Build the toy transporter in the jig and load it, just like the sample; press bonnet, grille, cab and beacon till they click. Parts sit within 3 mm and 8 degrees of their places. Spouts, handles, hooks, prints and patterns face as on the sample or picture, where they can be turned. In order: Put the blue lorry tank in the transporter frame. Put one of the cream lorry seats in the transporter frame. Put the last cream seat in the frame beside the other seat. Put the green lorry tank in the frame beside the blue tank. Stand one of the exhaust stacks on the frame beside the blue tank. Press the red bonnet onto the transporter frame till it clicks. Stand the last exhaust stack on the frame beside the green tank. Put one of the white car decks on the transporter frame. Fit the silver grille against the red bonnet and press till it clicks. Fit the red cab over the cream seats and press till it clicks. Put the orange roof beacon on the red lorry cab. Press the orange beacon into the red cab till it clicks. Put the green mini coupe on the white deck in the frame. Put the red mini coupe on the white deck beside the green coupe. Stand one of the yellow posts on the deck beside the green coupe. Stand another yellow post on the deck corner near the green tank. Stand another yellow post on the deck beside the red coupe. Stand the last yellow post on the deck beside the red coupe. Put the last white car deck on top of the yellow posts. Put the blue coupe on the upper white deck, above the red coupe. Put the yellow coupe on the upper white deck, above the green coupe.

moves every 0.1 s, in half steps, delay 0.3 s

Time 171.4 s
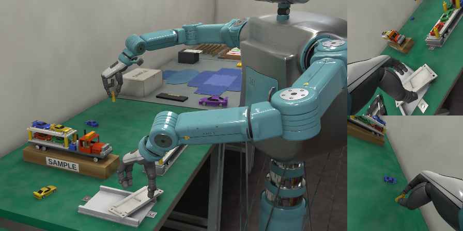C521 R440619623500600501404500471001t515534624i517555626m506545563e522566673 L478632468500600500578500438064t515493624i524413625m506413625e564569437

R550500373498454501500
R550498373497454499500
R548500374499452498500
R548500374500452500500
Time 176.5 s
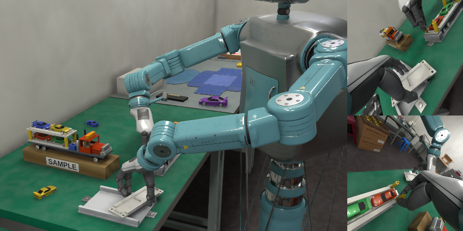C521 R481630515501600498516498401004t516532624i517558626m506545563e497583607 L477638467500600500578500437064t515493624i524414625m506413625e563572439

R486446519500506500500i500503500m500498504e486468519 Lt500496500i500505500m500505500
R471460543500512500500i500502500m500499507 Lt500496500i500505500m500505500
R456478563502518499500t499500500m500500505 Lt500501500i500501500m500505500
R449492575500522500500i499500500m500500503 Lt500491499i500503499m500503499
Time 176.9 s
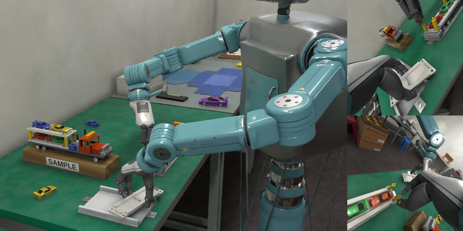C521 R480623516500600500515500401008t516530624i516562626m507544564e496580606 L477639467500600500578500437052t515487624i524420625m506420625e562573440

R449498575500520500500m500500502 Lt501480497i499508499m500506498
R461500557500516500500m500500502 Lt502472494i499512498m500510497
R476500536500510500500m500500502 Lt502474495m500511497
R490502517m500500502 Lt502474495i499515498m499514497
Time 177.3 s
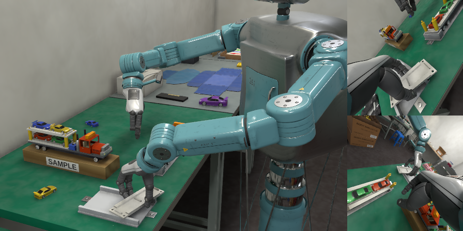C521 R472619529500600500501500400007t515531624i515563625m507543570e495577617 L477639467500600500578500437049t515486624i524422625m506422625e563573439

Rm500500502
Lt502474494
Rm499501502
hold
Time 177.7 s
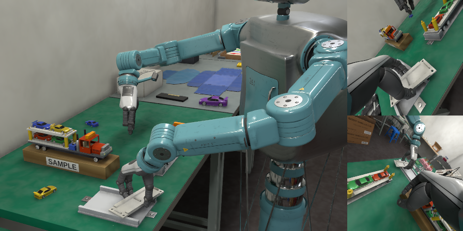C521 R467619536500600500495500400007t515531624i515563625m507543572e496577624 L477639467500600500578500437047t515484624i524423625m506422625e563573439

Rt500498501i500502501
Rt500490502i500513502m500501509
Rt500475502i503527502m499514534
Rt500466500i506533499m498536547
Rt500470497i506526497m499557537
Rt500480497i506516497m502543516
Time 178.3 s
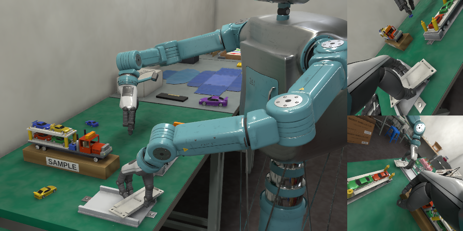C521 R467619536500600500495500400013t515528625i515568627m506544577e496577624 L477639467500600500578500437046t515484624i524423625m506423625e563573439

Rm502525502
Ri502503499m502512499
hold
Rt500499500
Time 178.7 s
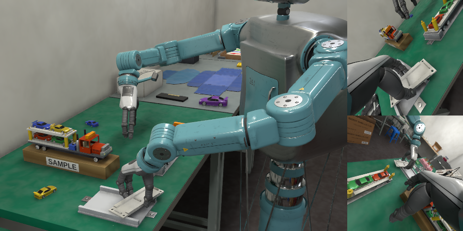C521 R467619536500600500495500400092t515492624i522603625m505595626e496577624 L477639467500600500578500437046t515484624i524423625m506423625e563573439

R498500501502502499500t500508502i500497501m500497500 L500498500
R492500510502504499500t500514502i500491501m500490500 L500488500
R482500524500508500500t500515501i500488500m500488500 L501472504
R467500548500514500500t500511500i500490499m500488500 L506446523500498500500
